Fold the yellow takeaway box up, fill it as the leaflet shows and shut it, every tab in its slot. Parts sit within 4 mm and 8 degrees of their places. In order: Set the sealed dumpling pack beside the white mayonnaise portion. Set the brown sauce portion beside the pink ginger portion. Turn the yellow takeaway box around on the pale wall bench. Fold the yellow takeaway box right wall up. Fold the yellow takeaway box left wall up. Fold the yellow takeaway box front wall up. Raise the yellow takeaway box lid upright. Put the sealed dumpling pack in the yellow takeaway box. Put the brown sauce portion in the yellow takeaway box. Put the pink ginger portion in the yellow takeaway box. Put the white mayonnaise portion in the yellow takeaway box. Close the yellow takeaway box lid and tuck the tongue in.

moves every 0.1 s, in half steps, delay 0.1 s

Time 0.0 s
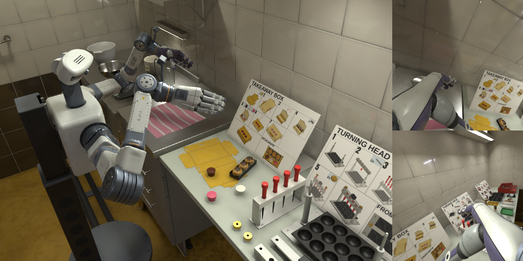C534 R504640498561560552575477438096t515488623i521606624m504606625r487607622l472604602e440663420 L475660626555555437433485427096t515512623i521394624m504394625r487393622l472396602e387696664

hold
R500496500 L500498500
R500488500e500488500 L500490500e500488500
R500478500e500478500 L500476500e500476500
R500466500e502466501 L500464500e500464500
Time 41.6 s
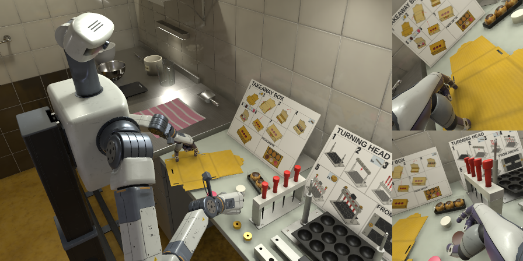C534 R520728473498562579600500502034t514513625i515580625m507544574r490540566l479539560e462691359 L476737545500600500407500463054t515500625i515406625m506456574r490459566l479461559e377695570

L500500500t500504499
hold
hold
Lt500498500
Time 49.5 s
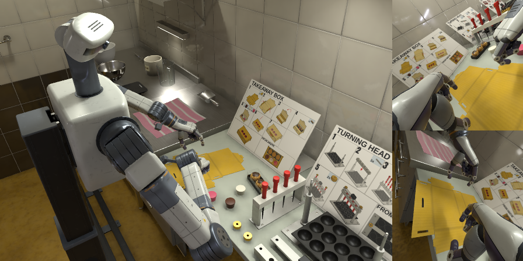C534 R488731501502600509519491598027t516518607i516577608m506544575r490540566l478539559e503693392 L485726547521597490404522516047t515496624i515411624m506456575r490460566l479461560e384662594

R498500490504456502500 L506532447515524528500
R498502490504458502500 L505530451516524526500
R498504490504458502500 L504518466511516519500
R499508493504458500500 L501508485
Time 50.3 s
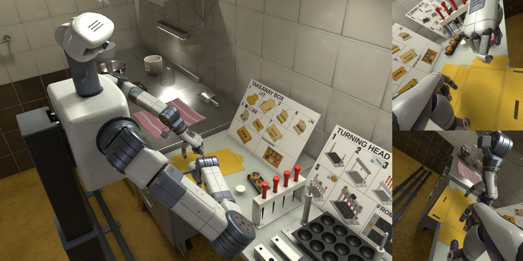C534 R486735498496599513469487594027t516518607i516577608m506544575r490540566l478539559e514681390 L485733537500600500406500533047t515496624i515411624m506456575r490460566l479461560e398664593

hold
hold
L500500500
R499510502 L500510500t500502501i500498501
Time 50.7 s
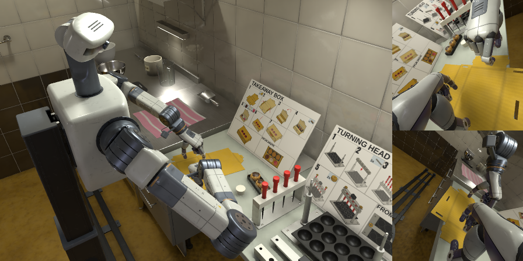C534 R487736498495599513465486593027t516518607i516577608m506544575r490540566l478539559e515680390 L485733537500600500406500533047t515496624i515411624m506456575r490460566l479461560e398664593

R499528502 L500528500
R499538502 L500540500
R499536502 L500538500
R498524504 L501524498
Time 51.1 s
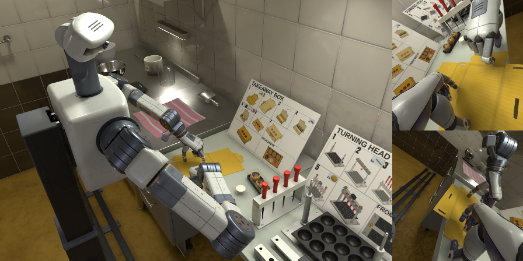C534 R487742498495599513466486593027t516518607i516577608m506544575r490540566l478539559e513682391 L485739537500600500406500533050t515498624i515409625m506456575r490460566l479461560e398667592

R495512506 L498512499
R495506509
R495504513t499499500 Lt501499500
R498504513 Li501499500
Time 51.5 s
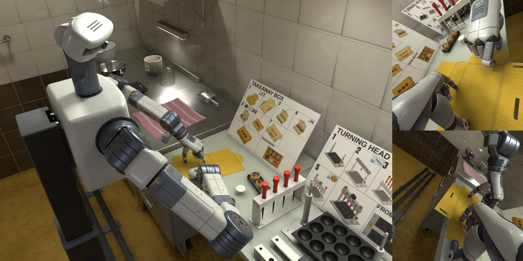C534 R486743499495599513466486593028t516517607i516577608m506544575r490540566l478539559e513683392 L486739537500600500406500533050t514498624i515409625m506456575r490460566l479461560e399667592

Lt502499500
R498504508
R499500506t499502499
R498498508t499503499 Li501499501
R498494508 Lt503498501
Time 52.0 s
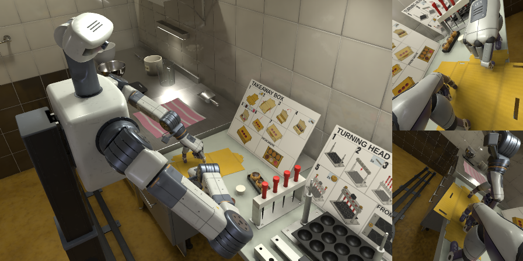C534 R486743500495599513466487593030t516515607i516577608m506544575r490540566l478539559e513684393 L486739537500600500406500533051t514498624i515409625m506456575r490460566l479461560e399667592

R498492508
R498490508504500502500t499503499
R500488509509500505500t499504498 Lt502495500i501502500m500500499r500500499
R500486509515500505500 Lt502487500i501510500m500500497r500500497l500499498
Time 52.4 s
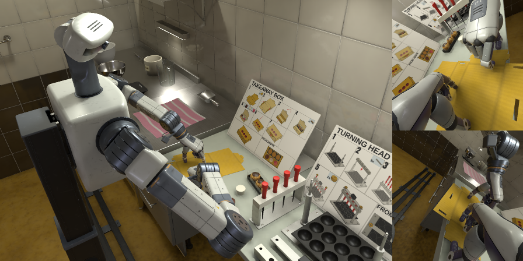C534 R485742500495599513466486593029t516516607i516577608m506544575r490540566l478539559e513684393 L486739537500600500406500533050t514498625i515409626m506456575r490460566l479461560e398667592

R501486507520500505500 Lt502477499i501520499l501500497
R498488504521500508500t500500499 Lt502475499i501522499m500500497r500500497l501500497
R500488500522498509500t500498501 Lt501486500i501512500m500500497r500500497l501499497
R502488501522498509500 L500512500t501499500i501499500m500500497r500500497l501500497
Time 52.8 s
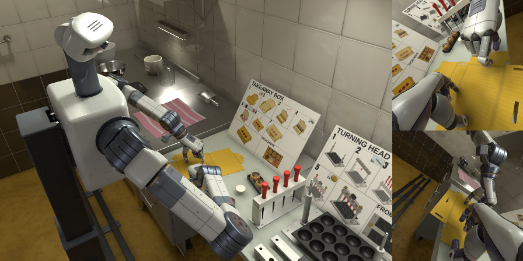C534 R484739502490596526467472590026t516519606i516577608m506544575r490540566l478539559e513682389 L485739537500600500406500533027t515483624i515426625m506456571r490460563l479461557e399667592

R504488502522500509500t500498501 Lt501505501i500492501m500500497r500500497l500500498
R500488504524500510500 Lt500508500i499489500m500500497r500500497l500500498
R499488502524500510500 Lt500509500i499488500m500500497r500499498
R501490503525500508500 Lt500509500i499489500l500499499
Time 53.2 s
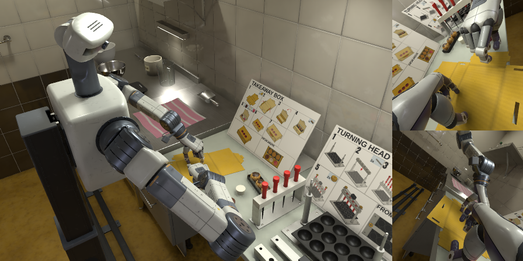C534 R484736503484590541468456584028t516517607i516577608m506544575r490540566l478539559e513679386 L486739537500600500406500533031t515485625i515421626m506456567r490460559l479460554e399667592

R501490503521502508500 Lt500509500i500493500m500500501r500499501l500499501
R499494502513500505500e471524486 Lt500509500i500496500m500500503r499499502l500500502
Lt500509500r500500503l500501503
L495512502500500500500t500509500i500498500m500500503r500500503
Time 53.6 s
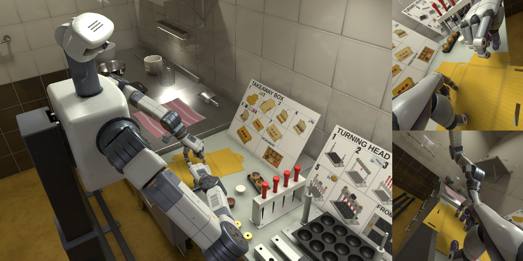C534 R484734503481584551471445578028t516517607i516577608m506544575r490540566l478539559e508683383 L486739536500600500406500533038t515487624i515412626m506456568r490459560l478460555e399667592

Li500498500l501500502
Lm500500502r500500502
R500502500498500499500 Lt500509500m500500502
R499504497488502496500e526476511 L494512504l500500501
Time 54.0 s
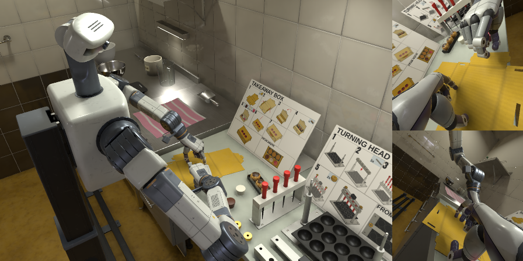C534 R484734503481584551471445578028t516517607i516577608m506544575r490540566l478539559e508683383 L486739536500600500406500533041t514489624i515411626m506456571r490459563l479460557e399667592

R500506496480502495500e547456522 Lr500500501
R501506494475502492500e543460522 Li500499500m500500501
R502508492470500489500
R503510490462502487500
